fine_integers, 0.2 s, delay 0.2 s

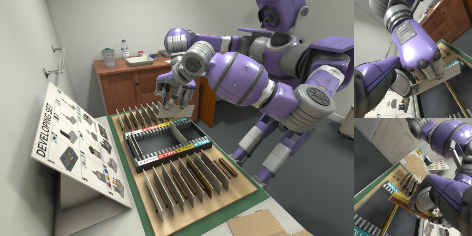R 537 -1 1029, 27 5 -96, -1 100 5, 0, tips 15 41 124, 17 53 125, 7 45 63, -10 42 56. L 603 0 1049, 25 -10 -96, -10 99 -12, 2, tips 15 -34 124, 16 -58 126, 7 -45 65, -10 -42 58. Base. Camera 824 536 1348, -38 -76 -52, -90 44 0
53731,-105,102908,-114,28648,679,0,1498,4084,12364,1666,5279,12486,662,4490,6316,-992,4226,5633,60336,-13,104886,-1615,28841,-1605,215,1542,-3403,12409,1612,-5762,12553,654,-4474,6511,-982,-4243,5787,0,0,0

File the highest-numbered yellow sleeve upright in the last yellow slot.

53816,-87,102922,275,28659,751,0,1588,5148,11991,1828,4329,12105,661,4496,6308,-987,4148,5684,59531,1870,108038,-3387,28850,-1481,243,1557,-3329,12408,1570,-5906,12569,658,-4343,7102,-982,-4121,6494,-1,2,0
